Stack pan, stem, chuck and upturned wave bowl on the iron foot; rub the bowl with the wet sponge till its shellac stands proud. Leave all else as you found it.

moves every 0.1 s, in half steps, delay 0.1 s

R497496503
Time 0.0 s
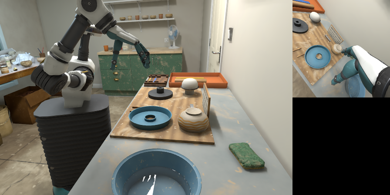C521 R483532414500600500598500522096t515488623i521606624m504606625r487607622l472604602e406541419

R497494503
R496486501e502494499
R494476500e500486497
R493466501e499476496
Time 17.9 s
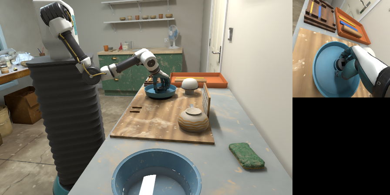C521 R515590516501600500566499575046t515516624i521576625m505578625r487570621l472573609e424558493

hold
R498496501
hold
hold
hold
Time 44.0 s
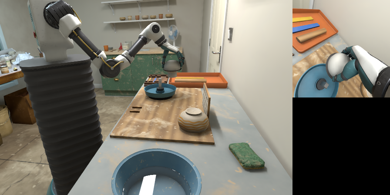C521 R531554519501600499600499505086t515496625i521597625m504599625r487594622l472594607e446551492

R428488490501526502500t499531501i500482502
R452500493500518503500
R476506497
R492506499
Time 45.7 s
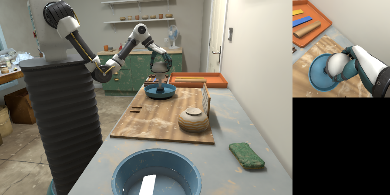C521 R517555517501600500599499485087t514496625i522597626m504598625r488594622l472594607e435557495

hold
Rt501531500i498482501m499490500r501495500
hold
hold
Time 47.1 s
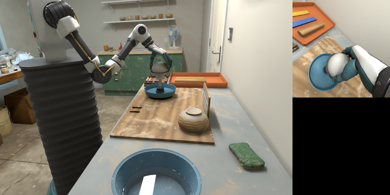C521 R516556517500600500600500495087t515495624i521596626m503598625r488594622l472594607e435557492

R497498503500486500500
R497498503500486500500
R498498501499486498500
R497498500499486498500
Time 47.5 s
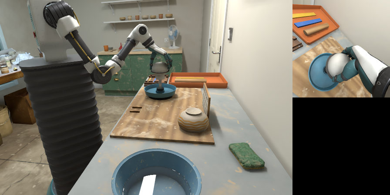C521 R516556517500600499600500505087t515495624i521596626m503598625r488593622l472594607e436557488

R496498501502486499500
R498498501502486499500
R498498501500486500500t500529501i499484501
R498496501500486500500
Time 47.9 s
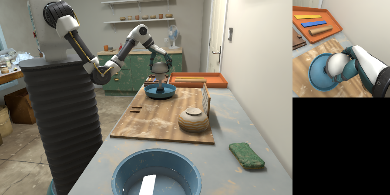C521 R516557517500600499599500517087t515495624i521596626m503598625r488593622l472594607e436557483

R497492503500486500500
R497494503500486500500
R497496503500486497500
R497500503500486497500t498529501
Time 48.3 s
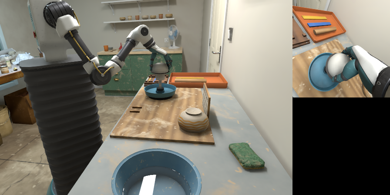C521 R516557517499600499597501525087t516495624i520596625m503597625r488593622l472594607e437556480

R498494501500502500500m501492500
Rt494529501i501484502m502492501
hold
hold
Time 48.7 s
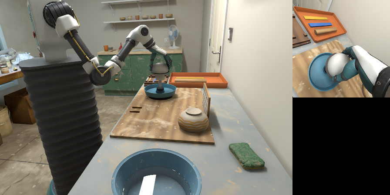C521 R516557517500600499596501526087t516495624i520596625m503597625r488593622l472594607e437556479

hold
Rt496531501i500483501m501491500
R497494503500506500500
R497494503500514500500
R497498503
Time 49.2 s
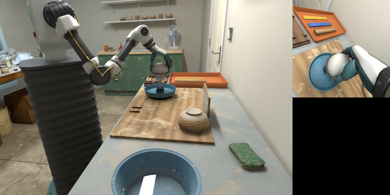C521 R516557517500600499597501524087t515495624i521596626m504598626r488593622l472594607e437556480

R498502501
R497504500
R497506500
R498506501t501531501
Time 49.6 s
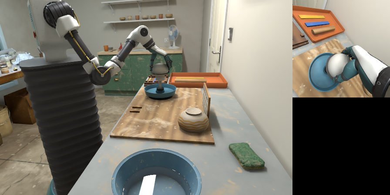C521 R516558517500600499598501520087t513495624i522596626m504598626r488594622l472594607e436557482

R498506501
R497506503
R497506503
R498506501t502531501m500491500
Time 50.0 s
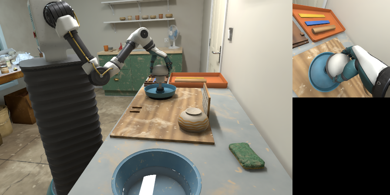C521 R516560517499600499598501520087t513495624i522596626m504598626r488594622l472594607e435557481

R497506500
R497506500
R498504501
R497502503
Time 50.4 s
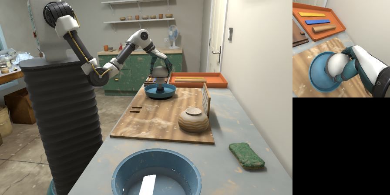C521 R516562517500600499598500520087t514495624i522596626m504597626r488593622l472594607e434558481

hold
hold
R498504501500502500500t501522502i499487501m500493500
Rt500509502i499495501m500497500r500499500
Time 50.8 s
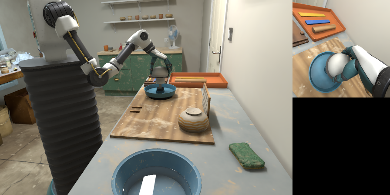C521 R516562517500600499598500520087t514495624i522596626m504597626r488593622l472594607e434558481

Rt500499500i500501500m500501500r500501500l500501500
Rt500498500m500503500r500503500l500503499
Rt500498500i500501501m500505500r500505500l500504498
Rt500489496i500511497m500513497r500520496l500513492
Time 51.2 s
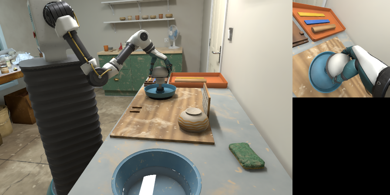C521 R516563517500600499598500519094t514490624i522598626m504601626r488596622l472596606e433558481

Rt501479489i500533481m500525487r500528488l498526480
Rt501475483i500534478m500526483r500527485l498524481
Rt499483487i499516488m500517487
Rt499494494i500503496r499508493
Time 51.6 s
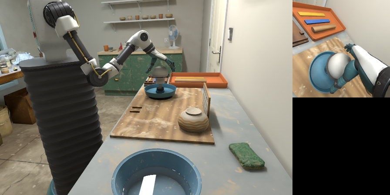C521 R516563517500600499598500519096t515467611i521630608m504626612r488626609l471619591e433558481

R498494501t500499497i500499500
R498476501l499503496
R500454497498502501500
R513444473496510501500
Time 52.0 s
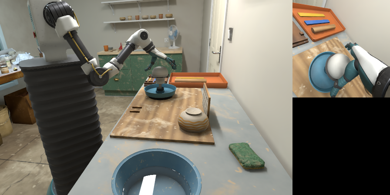C521 R516560517500600499598500519096t515464606i521630607m504630608r487631604l471621589e434558481

R527450443493522501500
R541472415492534499500
R547496402492540499500
R546510394492540499500
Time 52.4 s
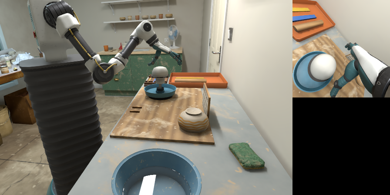C521 R525554500498600494600501497096t515464606i521630607m504630608r487631604l471621588e444551470

R545510393490540498500
R542508393492540497500
R541510394493540495500l499503496
R540510390496540495500
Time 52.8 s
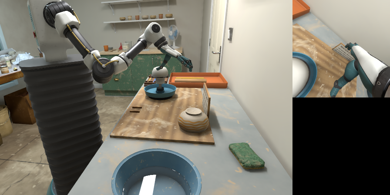C521 R533556480497599490596500472096t515464606i521630607m504630608r487631604l471621588e447545459

R536510388496540495500
R531512386499538496500
R526516389500538494500
R520518388503538495500
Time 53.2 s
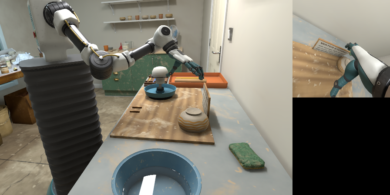C521 R541559456497599490584497446096t515464606i521630607m504630608r487631604l470622588e449536446

R516522386506538495500
R511522393508536493500
R503524402509534495500l499503496
R499520425507526496500
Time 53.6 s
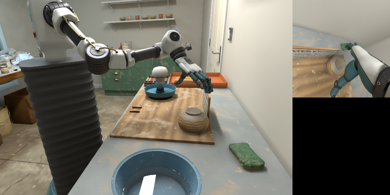C521 R545565432498600496566498425096t515464606i521630607m504630608r487631604l470622587e449528437

R497514447505518496500
R498508470502510499500
R498502483500506500500
hold
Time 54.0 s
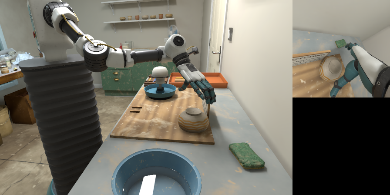C521 R545568422499600500556500417096t515464606i521630607m504630608r487631604l470622587e449524434

hold
hold
hold
R498520501l499503497
R498544501
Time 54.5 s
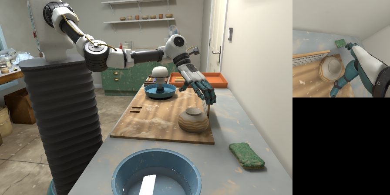C521 R545569421499600499556500417096t515464606i521630607m504630608r487631604l470623586e449524434

R497560503
R497558500
R498556501
R497552503
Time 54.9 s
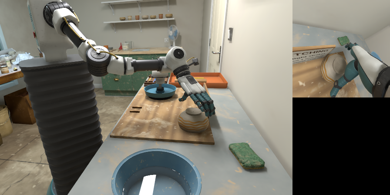C521 R545583421499600500556500417096t515464606i521630607m504630608r487631604l469625583e449532441

R497546503
R496538501
R497524500
R498514501
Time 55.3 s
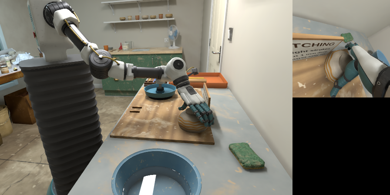C521 R545592421499600500556500417096t515464606i521630607m504630608r487631604l469625583e449535446

R498502501
hold
hold
Rt500504505i500493506m500494505r500494505l502496505
Rt500512510i500487510m500488510r500488510l503490510
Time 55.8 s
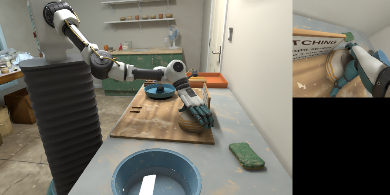C521 R545593421499600499556500417096t515464606i521630607m504630608r487631604l469625583e449536447

Ri500487510m500488510r500489509l502491510
Rt500505505i500487509m500488509r500489508l501490509
Rt500494496i500488508m500487508r500488508l500490508
Ri500494504m500490505r500491506l500491507
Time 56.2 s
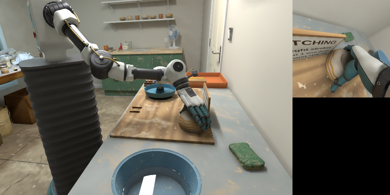C521 R545593421499600499556500417096t515473615i521615619m504615621r487616616l472613596e449536447

Rt500500499i500498500m500501498r500496503l500497502
Rt500508504i499497500m500502497
Rt500511506i499496500m500501498
Ri500495501
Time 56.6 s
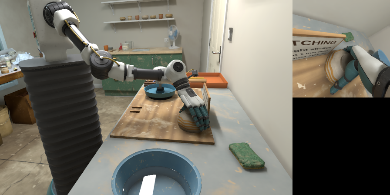C521 R545593421499600499556500417096t514472613i521611621m504612621r487610620l472605601e449536447

Rt501509504i500493503m500495502r500496501l500499501
Rt500507503i500492503r500495501
Rt500507503i499490504m500495503r500495501
Rt499507503i499489504m500495502r500498500l500499501
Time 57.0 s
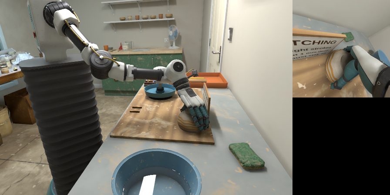C521 R545593421499600500556500417096t516479617i521610622m504610622r487608621l472604603e449536447

Rr501499500
R496494501t497507502m501496501r501500500
R491478502
R486454502
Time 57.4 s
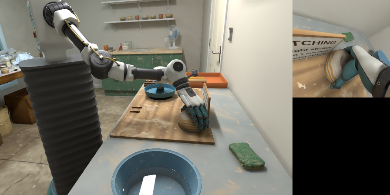C521 R545592421499600500556500417096t516479618i521610622m504610623r488608621l473601604e449535445

R479424500
R473404502
R472398511502498499500t498505502r500498501
R473398523500492500500
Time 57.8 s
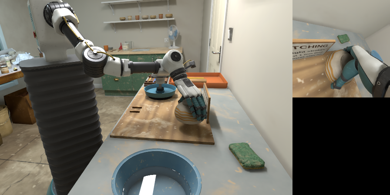C521 R541580421500600499556500417096t515479618i521610622m504610623r488609620l473601604e445528434

R477418556501478504500
R482438589501464507500t498506501i500490503r500497501
R485458608501458510500
R487468611499456508500
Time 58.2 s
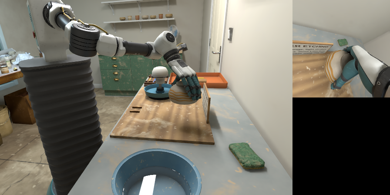C521 R536564432498600499567501426096t515478618i521609622m504610624r488608621l473601604e444506420

R488470613500454506500
R484466611501452504500
R479464610501450504500
R476464607500450503500
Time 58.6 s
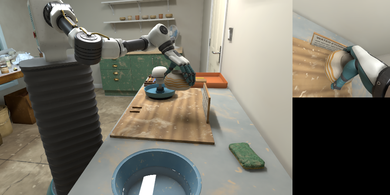C521 R533557458494600497590505457096t515478618i522609623m504610624r488607621l473601604e445519427

R472464608500448500500
R469462608502448499500t499505501i499490503r500497501
R468464607502448499500
R468468607502446499500
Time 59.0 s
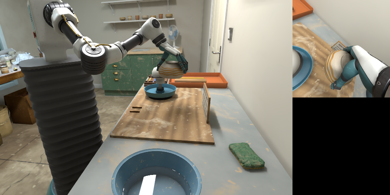C521 R528551478495600495599504488096t515479618i522609622m504610624r488608621l473601604e446528434

R465472609504444499500
R463476608504444499500
R465482604506446498500t498504501i499489503r500496501
R468488598507448499500
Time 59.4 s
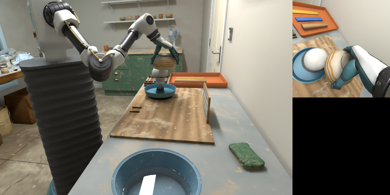C521 R520545503499600496594503533096t516479618i521609622m504610624r488607621l473601604e447543455

R475504572506462500500
R484516546504476499500
R491518521
R495512507500496500500
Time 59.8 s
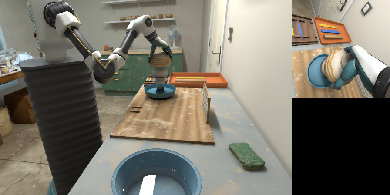C521 R516547516500600499583500555096t516479618i521609622m504610624r487607621l473601604e445548464

hold
hold
hold
R500512503
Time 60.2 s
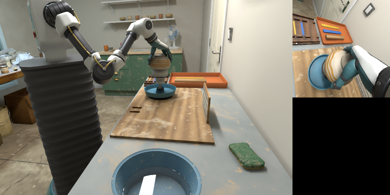C521 R516549516500600499583501556096t516479618i521609622m504610624r487607621l473601604e445548465

R501530504
R498538504
R497532503
R498522501
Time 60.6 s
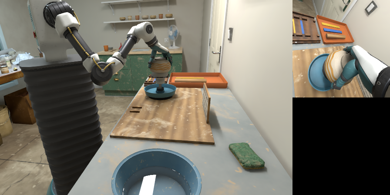C521 R516554517500600499583501556096t516479618i521609622m504610624r487607621l473601604e442550465

R498510501
R498502501
hold
hold
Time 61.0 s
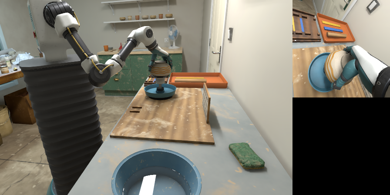C521 R516558517500600499583501556096t516479618i521609622m504610624r487607621l473601604e440552465

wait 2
R496498501
R497500503t497504501i499488504m501497500r501496501
R497502503
R498504501
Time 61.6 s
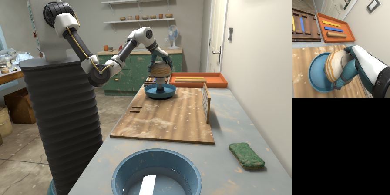C521 R516559517500600499583501556096t515478618i521609623m504610623r488607621l473601604e440552465

R497506500
R498506501
R498494501
hold
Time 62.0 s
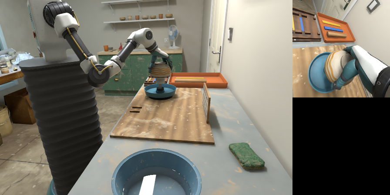C521 R516560517500600499583500556096t515478617i521609623m504610623r488607621l473601604e439552465

R498496501
hold
hold
hold
R497498503t502504502i500492502m500498500r500497501
